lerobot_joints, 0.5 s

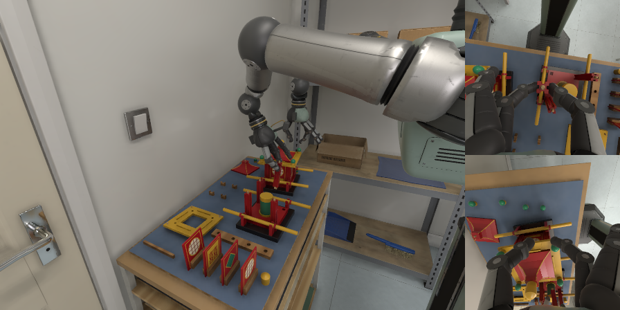R joints 120 59 -125 114 -75 9 -38, 471 -345 192, 1 0 -100, -100 0 -1, 26, tips 0 -23 145, 23 102 129, 0 21 147, -23 103 129. L joints 107 -5 -119 75 -69 51 83, 449 -54 194, -45 -1 -89, -7 100 2, 11, tips 0 16 144, 23 -77 145, 0 -13 146, -23 -79 145. Torso joints 791. Base. Camera 188 670 556, 48 -79 -39, -86 -51 -5
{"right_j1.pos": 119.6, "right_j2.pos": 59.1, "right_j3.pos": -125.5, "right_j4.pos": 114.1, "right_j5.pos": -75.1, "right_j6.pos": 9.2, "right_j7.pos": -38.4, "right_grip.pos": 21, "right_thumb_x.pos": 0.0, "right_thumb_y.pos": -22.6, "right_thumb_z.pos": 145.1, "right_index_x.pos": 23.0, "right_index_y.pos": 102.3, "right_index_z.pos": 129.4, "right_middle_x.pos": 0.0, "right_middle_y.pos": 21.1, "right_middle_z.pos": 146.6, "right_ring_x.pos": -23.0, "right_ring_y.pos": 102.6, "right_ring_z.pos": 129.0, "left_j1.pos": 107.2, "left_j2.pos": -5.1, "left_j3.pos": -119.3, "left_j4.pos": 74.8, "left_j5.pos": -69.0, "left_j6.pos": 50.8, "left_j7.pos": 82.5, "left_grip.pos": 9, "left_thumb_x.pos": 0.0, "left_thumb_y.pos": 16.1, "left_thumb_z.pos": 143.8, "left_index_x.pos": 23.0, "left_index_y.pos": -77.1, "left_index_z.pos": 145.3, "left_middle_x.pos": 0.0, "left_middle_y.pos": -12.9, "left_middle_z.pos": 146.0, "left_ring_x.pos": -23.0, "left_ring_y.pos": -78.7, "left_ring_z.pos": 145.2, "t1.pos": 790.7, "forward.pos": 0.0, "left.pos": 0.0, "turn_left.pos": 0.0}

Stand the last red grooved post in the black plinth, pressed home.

{"right_j1.pos": 119.6, "right_j2.pos": 59.3, "right_j3.pos": -125.5, "right_j4.pos": 114.0, "right_j5.pos": -75.1, "right_j6.pos": 9.1, "right_j7.pos": -38.6, "right_grip.pos": 20, "right_thumb_x.pos": 0.0, "right_thumb_y.pos": -22.5, "right_thumb_z.pos": 145.2, "right_index_x.pos": 23.0, "right_index_y.pos": 102.4, "right_index_z.pos": 129.7, "right_middle_x.pos": 0.0, "right_middle_y.pos": 20.9, "right_middle_z.pos": 146.6, "right_ring_x.pos": -23.0, "right_ring_y.pos": 102.6, "right_ring_z.pos": 129.1, "left_j1.pos": 101.7, "left_j2.pos": 0.4, "left_j3.pos": -120.2, "left_j4.pos": 81.1, "left_j5.pos": -66.7, "left_j6.pos": 48.5, "left_j7.pos": 78.4, "left_grip.pos": 0, "left_thumb_x.pos": 0.0, "left_thumb_y.pos": 1.4, "left_thumb_z.pos": 138.2, "left_index_x.pos": 23.0, "left_index_y.pos": -75.0, "left_index_z.pos": 146.3, "left_middle_x.pos": 0.0, "left_middle_y.pos": 9.6, "left_middle_z.pos": 134.9, "left_ring_x.pos": -23.0, "left_ring_y.pos": -77.7, "left_ring_z.pos": 145.2, "t1.pos": 790.8, "forward.pos": 0.1, "left.pos": 0.0, "turn_left.pos": 0.0}
